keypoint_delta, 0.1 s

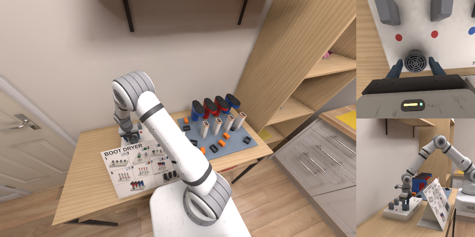R -311 707 467, 0 100 1, 96 0 29, 70. Base. Head -17 47. Camera 792, 0 73 68, 100 0 0

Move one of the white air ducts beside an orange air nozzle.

R511464502525500508475501493 B500500500
